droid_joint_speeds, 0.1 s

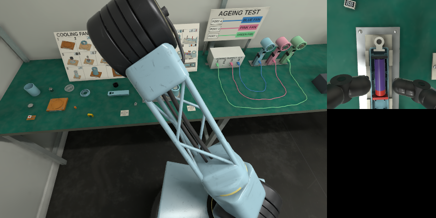R joints -63 43 -43 107 53 47 -23, 614 378 73, 1 17 -99, 98 21 5, 28, tips 0 -26 158, 30 124 158, 0 25 160, -30 124 157. Torso joints 458. Camera 9 217 796, 54 10 -83, 18 -98 0

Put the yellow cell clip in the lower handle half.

[-0.42, -0.15, -0.20, 0.19, 0.14, -0.31, 0.60, 0.80, 0.000, 0.000, 0.000, 0.000, 0.000, 0.000, 0.000, 0.000, 0.000, 0.000, 0.000, 0.000, -0.002]
